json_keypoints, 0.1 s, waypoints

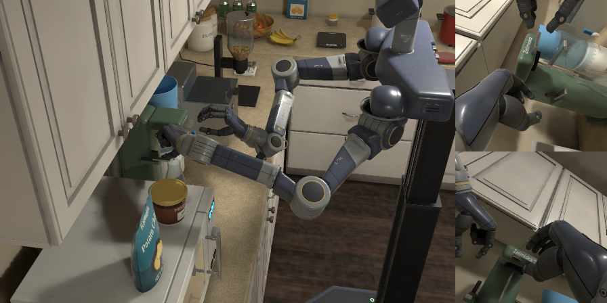R 606 130 1307, 98 18 -10, 10 2 99, 21, tips 16 30 123, 21 66 125, 4 67 125, -12 67 122, -28 69 109. L 699 246 1276, 66 -16 -73, -26 87 -42, 13, tips 15 -26 124, 15 -66 125, 6 -43 75, -10 -40 66, -21 -39 60. Camera 274 1506 2177, 15 -81 -57, -98 -18 -1
{"right": {"points": [488.3, 108.1, 1318.8, 603.5, 129.9, 1285.9, 607.7, 130.6, 1327.1], "thumb": [15.8, 30.5, 123.4], "index": [20.9, 66.3, 124.6], "middle": [4.3, 67.5, 124.7], "ring": [-12.2, 67.0, 121.6], "little": [-28.0, 69.0, 109.1]}, "left": {"points": [619.6, 265.1, 1363.9, 694.6, 260.8, 1268.9, 703.2, 231.7, 1282.8], "thumb": [15.2, -26.4, 124.4], "index": [15.3, -66.4, 125.1], "middle": [6.0, -43.3, 74.6], "ring": [-9.8, -40.4, 66.1], "little": [-21.3, -39.1, 59.7]}}

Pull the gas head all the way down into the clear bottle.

{"right": {"points": [516.7, 114.1, 1318.8, 631.8, 135.5, 1285.6, 636.2, 136.3, 1324.9], "thumb": [15.4, 32.2, 123.0], "index": [20.9, 64.2, 124.7], "middle": [4.3, 65.2, 124.8], "ring": [-12.2, 65.4, 121.6], "little": [-27.0, 66.7, 109.1]}, "left": {"points": [620.6, 265.3, 1364.3, 694.8, 260.6, 1268.6, 703.7, 231.6, 1282.8], "thumb": [15.4, -26.4, 124.4], "index": [15.0, -66.9, 125.2], "middle": [5.9, -43.2, 74.6], "ring": [-10.6, -40.4, 66.2], "little": [-21.2, -39.2, 60.1]}}
